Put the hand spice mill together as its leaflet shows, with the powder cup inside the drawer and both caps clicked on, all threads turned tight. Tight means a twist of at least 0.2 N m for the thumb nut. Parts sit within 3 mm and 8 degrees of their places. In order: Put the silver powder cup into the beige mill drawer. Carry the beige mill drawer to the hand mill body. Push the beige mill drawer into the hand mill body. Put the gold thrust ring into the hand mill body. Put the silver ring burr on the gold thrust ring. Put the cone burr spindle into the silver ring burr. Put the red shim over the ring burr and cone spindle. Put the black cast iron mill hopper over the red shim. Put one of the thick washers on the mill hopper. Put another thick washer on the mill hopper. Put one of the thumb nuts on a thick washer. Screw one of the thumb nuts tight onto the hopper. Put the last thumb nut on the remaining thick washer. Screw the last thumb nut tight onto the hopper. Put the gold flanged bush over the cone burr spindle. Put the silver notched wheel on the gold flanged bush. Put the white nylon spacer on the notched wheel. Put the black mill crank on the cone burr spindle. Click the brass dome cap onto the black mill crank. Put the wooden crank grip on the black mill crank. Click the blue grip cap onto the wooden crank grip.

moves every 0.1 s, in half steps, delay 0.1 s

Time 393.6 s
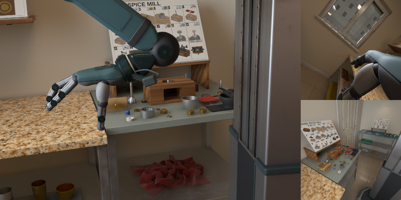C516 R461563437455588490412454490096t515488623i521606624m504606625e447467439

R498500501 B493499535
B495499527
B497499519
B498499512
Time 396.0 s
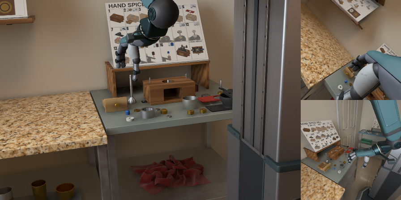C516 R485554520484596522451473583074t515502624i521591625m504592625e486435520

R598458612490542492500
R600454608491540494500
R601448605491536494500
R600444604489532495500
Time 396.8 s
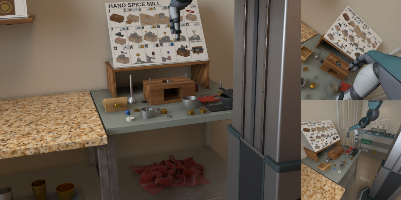C516 R524533564498599510497490599074t515502624i521591625m504592625e529398516

R554426601489510498500
R538434588490506500500
R522444573492502499500
R512458555494500499500
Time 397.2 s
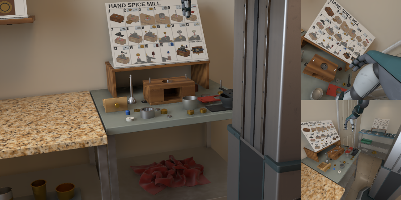C516 R534517586500600501503499600074t515502624i521591625m504592625e535390509

R505476531
hold
hold
hold
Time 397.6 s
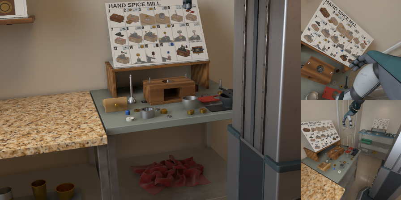C516 R534514590500600500503500600074t515502624i521591625m504592625e535390509

R500502500
R500506500e500508500
R500514500e500516500
R500524500e500524500
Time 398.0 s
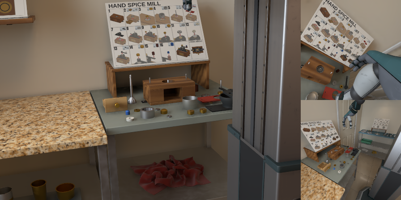C516 R534516590500600500503500600074t515502624i521591625m504592625e535392509

R500532500e500532500
R500540500e500540500
R500546500e501544502
R500552500e499548506
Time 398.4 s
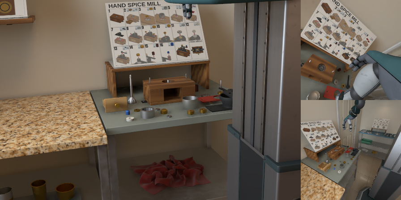C516 R534524590500600500503500600074t515502624i521591625m504592625e535400509

R500550500e501546504
R500544500e500542500
R499542498e500542500
R499540498e499542498
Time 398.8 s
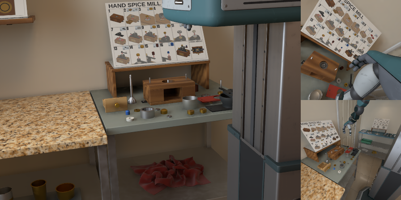C516 R534534590500600500503500600074t515502624i521591625m504592625e535409510

R500542500e500542500
R500542500e500542500
R502542499e500542500
R502542499e500542500
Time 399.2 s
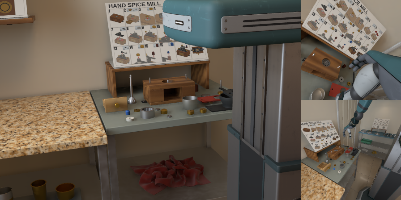C516 R534543590500600500503500600074t515502624i521591625m504592625e535418510

R500542500e500542500
R500540500e499542498
R500542500e500542500
R500542500e500542500
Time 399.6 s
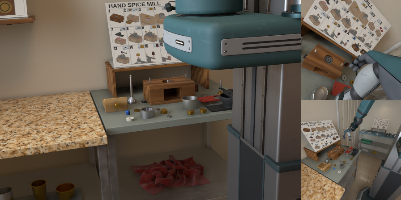C516 R534552590500600500503500600074t515502624i521591625m504592625e535427510

R500540500e500542500
R500542500e500542500
R500542500e500542500
R500544500e500544500
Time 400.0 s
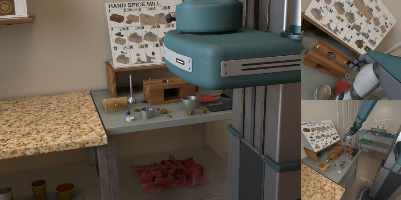C516 R534561590500600500503500600074t515502624i521591625m504592625e535436510

R500544500e500544500
R500544500e500544500
R500542500e500542500
R500542500e500542500
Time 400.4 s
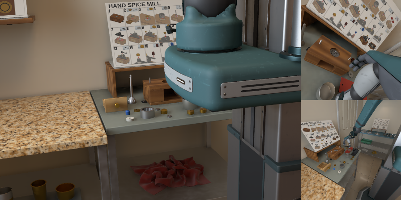C516 R534569590500600500503500600074t515502624i521591625m504592625e535443510

R500540500e500542500
R500542500e500542500
R500542500e500542500
R499542498e500542500
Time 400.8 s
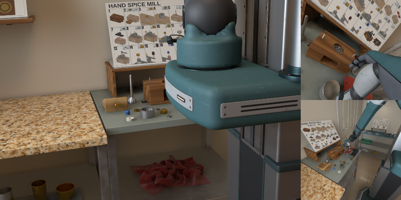C516 R534579590500600500503500600074t515502624i521591625m504592625e535455510

R500540500e499540498
R500540500e500542500
R502538499e500540497
R502532499e500536493
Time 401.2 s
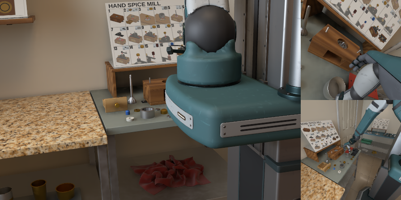C516 R534587590500600500503500600074t515502624i521591625m504592625e535461510

R500524500e500528493
R500514500e499518496
R500506500
hold
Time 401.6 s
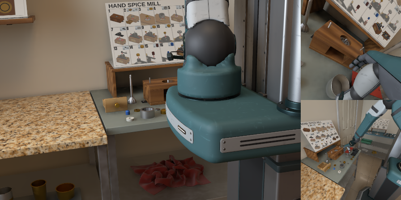C516 R534591590500600500503500600074t515502624i521591625m504592625e535467509

hold
R500524493
R499544488
R499544488
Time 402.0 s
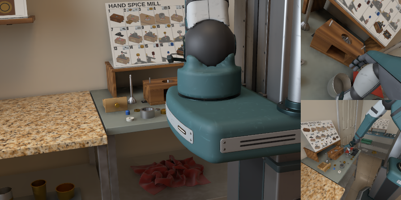C516 R534595589500600500503500600074t515502624i521591625m504592625e535469511

R500532493
R500518497
hold
hold
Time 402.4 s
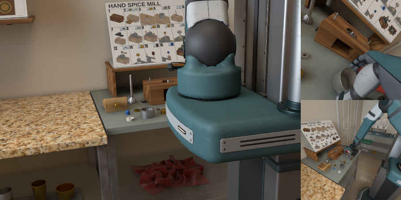C516 R534600588500600500503500600074t515502624i521591625m504592625e535472513

hold
Rt501505500i500494500m500495500
hold
Rt500505500i500495500m500495500
Rt500505500i500495500m500495500
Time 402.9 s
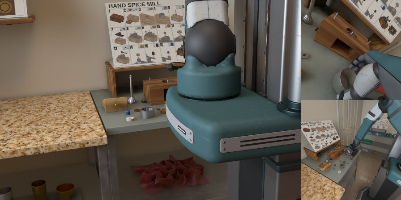C516 R534600588500600500503500600065t515507624i521586625m504587625e535472513

Rt500505500i500495500m500495500
Rt500504500i500495500m500495500
Rt500504500i500495500m500495500
Rt500504500i500495500m500495500
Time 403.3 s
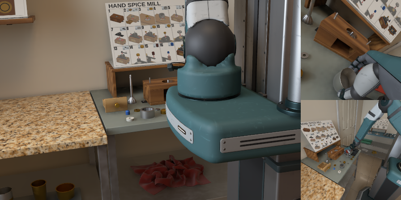C516 R534600588500600500503500600055t515511624i521581625m504582625e535472513

Rt500499500i500500501m500495500
Rt500502500i500499500m500499500
Rt500508499i500496499m500499499
Rt501514499i500492499m500498499
Rt501514499i500492499m500496499
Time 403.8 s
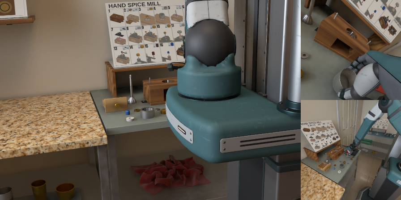C516 R534600588500600500503500600052t515512624i521579625m504579625e535472513

Rt501514499i500491499m500494499
Ri499490499
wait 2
R480482499500496500500
R458462495500492500500
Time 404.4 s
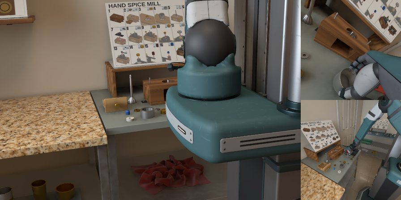C516 R533599588500600500502500600051t515513624i521578625m504579625e535471513

R431454495500486500500
R411456494500482500500
R398460501500480500500
R393464507500478500500
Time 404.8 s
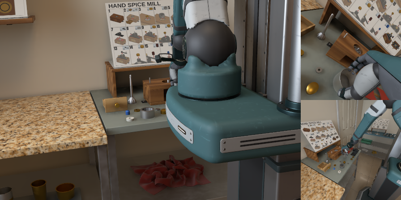C516 R516589587500600500490500600051t515513624i521578625m504579625e528466507

R390470514500480500500
R391476518498480501500
R390480521498480501500
R390482524500482500500
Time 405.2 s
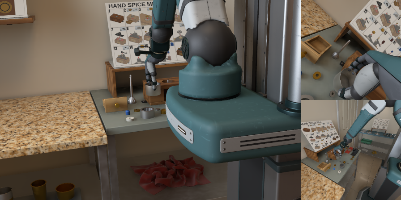C516 R494584591500600499475501597051t515513624i521578625m504579625e519466506

R390492528501482502500
R391504530501484502500
R398516532501486502500
R410520532501488502500
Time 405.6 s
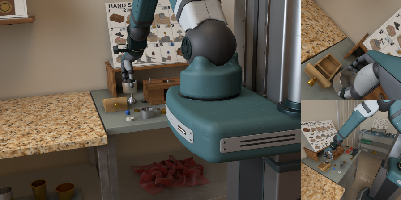C516 R472584598500600500464500593051t515513624i521578625m504579625e510473510

R431520524500490500500
R451518517500494500500
R468518510501496502500
R479518505
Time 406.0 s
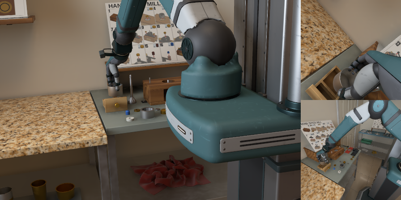C516 R461588602500600499459501591051t515513624i521578625m504579625e505480515

R488510504
Rt500514498i500491499
hold
hold
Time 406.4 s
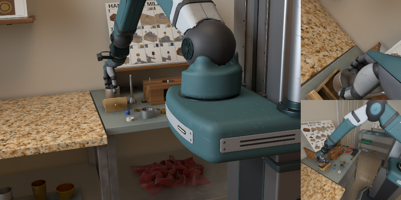C516 R459590602500600499459500591051t515513624i521578625m504579625e504482515

R500512500
R500524500
R500528500
R502526499
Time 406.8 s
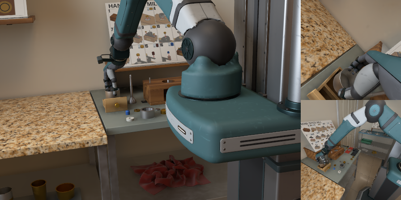C516 R459594602500600499459500591051t515513624i521578625m504579625e503484517

R502522499
R500520500
R500514500
R500508500
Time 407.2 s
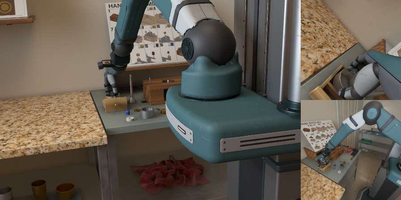C516 R459598602500600499459500591051t515513624i521578625m504579625e503486518

hold
R500502500
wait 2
Rt501511499i500494499m500496499
Rt500504500i500498500m500499500
Rt500499500i500501500m500501500
Rt500497500i500503500m500503500
Rt500495500i500505500m500505500
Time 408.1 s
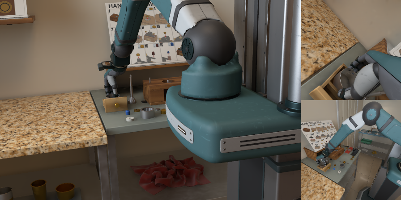C516 R459598602500600500459500591054t515511624i521580625m504580625e502487518

Rt500492500i500509500m500508500
Rt500495500i500507500
Rt500498500i500503500
hold
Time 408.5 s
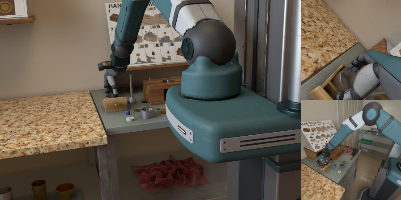C516 R459599602500600500459500591068t515505624i521588626m504588625e502487518

hold
R500486500
R500474500t501501500
R499466498
R500470500
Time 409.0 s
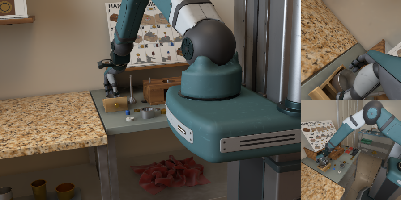C516 R459596602500600500459500591068t515505624i521588626m504588625e503485517

R500480500
hold
hold
hold
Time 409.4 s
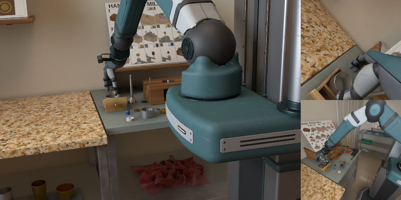C516 R459592602500600500459500591067t515506624i521588626m504588625e503483516

R522494489500502500500t500512500i500489500m500488500
R547488479500506500500
R571486469500508500500t500511500i500489500m500488500
R585488465500510500500t500503500i500498500m500499500
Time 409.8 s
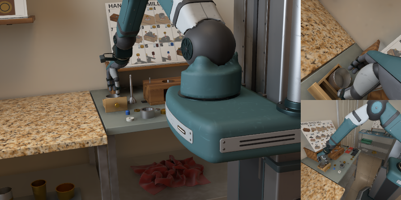C516 R466590599500600500461500592047t515515624i521578626m504578625e507477513

R588494465500512500500t500513498i499491499m500496499
R582498467500512500500t500503500i500498500m500498500
R563500475499510498500t500509499i500492499m500494499
R545500483499506498500t500496501i500502500m500499500
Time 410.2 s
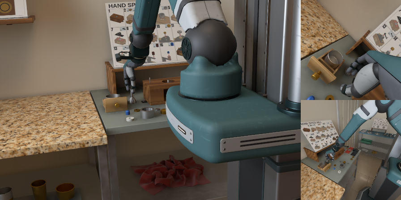C516 R481589593499600501468499595034t515524624i521572625m504574625e513472510

R534500489499504498500
R526502489500504500500
R515500494
hold
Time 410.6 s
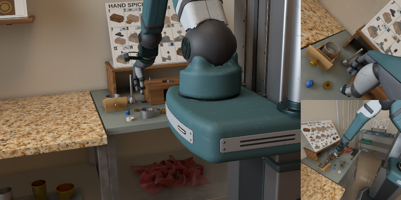C516 R489589589500600500472499596037t515521625i521573625m504573625e517469508

hold
R501500502
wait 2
B504500500
B517500500
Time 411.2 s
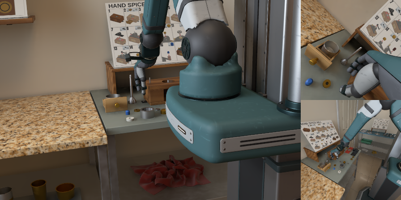C516 R489589589500600500472500596038t515520625i521573625m504573625e516469508

B533500500
R493500497499500498500 B544500501
B547500501
B542500501
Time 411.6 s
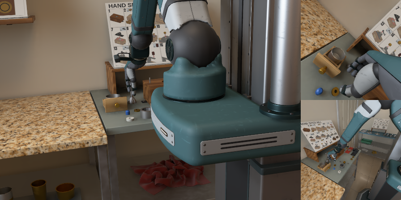C516 R478589587500600500472500596038t515520625i521573625m504573625e505469506

B530500500
hold
hold
hold
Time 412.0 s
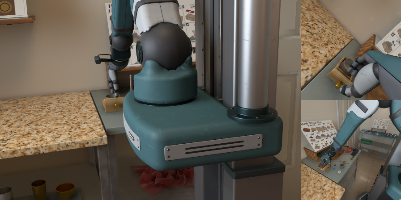C516 R465589584500600500472500596038t515520625i521573625m504573625e493469503

R500500500
hold
hold
R502502499
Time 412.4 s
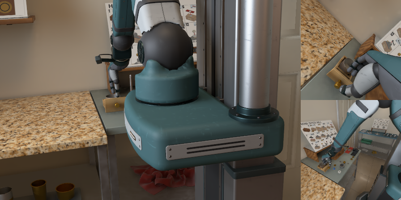C516 R465589584500600500472500596038t515520625i521573625m504573625e493469503

R499518498
R496536498
R497544500
R499544498
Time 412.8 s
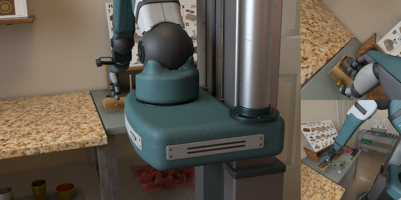C516 R465594584500600500472500596038t515520625i521573625m504573625e492472506

R499534498
R500522500
R500512500
hold
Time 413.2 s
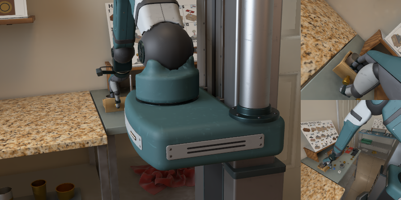C516 R465600584500600500472500596038t515520625i521573625m504573625e491476509

hold
hold
Rt500506500i500496500m500496500
hold
Rt500506500i500495500m500496500
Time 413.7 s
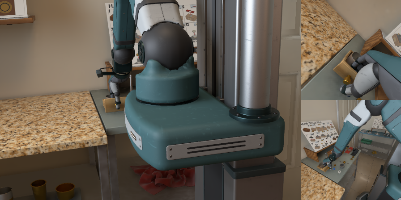C516 R465601584500600500472500596031t515524625i521570625m504570625e491476509

Rt500505500i500496500m500501500
Rt500505500i500495500m500501500
Rt500505499i500497500m500498500
Rt501514496i500491498m500494499
Rt502524491i499485495m501492497
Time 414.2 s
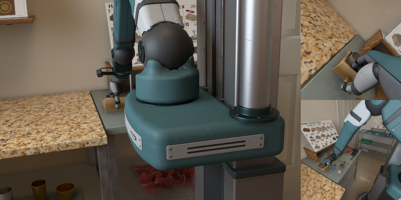C516 R465601584500600500472500596025t516528625i521568626m504569625e491476509

Rt502525490i499484494m501492497
Rt502526490i499482494m500490497
Rt502525491
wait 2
R506484488
R513468474
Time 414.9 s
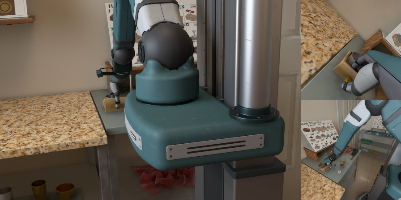C516 R465601584500600500472500596024t515529624i520567625m503568625e491476509

R524464451
R533468435500502500500
R533474435500504500500
R530480442
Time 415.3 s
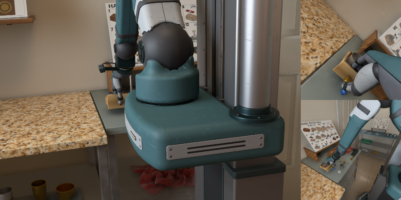C516 R471594573500600500473500596024t515529624i520567625m503568625e495465500

R522486455500502500500
R515490470
R513494476
R511494480500502500500
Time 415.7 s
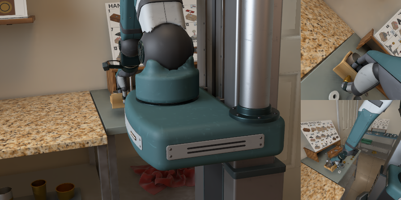C516 R475591564500600500475500597024t515529624i520567625m503568625e497461495

R506496488
hold
hold
hold
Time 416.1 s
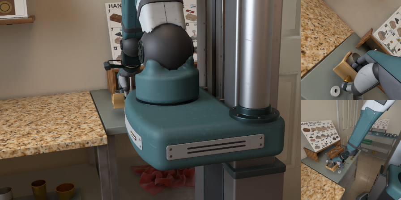C516 R476590562500600500475500597024t515529624i520567625m503568625e497461494

B493500501
R500498500500500500500 B480500503
B466500505
B454500506
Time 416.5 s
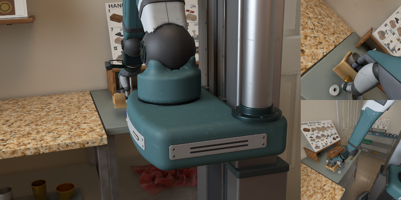C516 R480590563500600500475500597024t515529624i520567625m503568625e504461495

B445500507
B439500509
B437499510
B438499509
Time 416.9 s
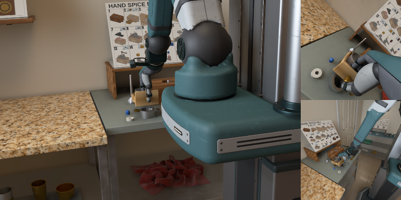C516 R498590567500600500473500596024t515529624i520567625m503568625e521461499

B443500507
B452500505
B464500505
B477500504
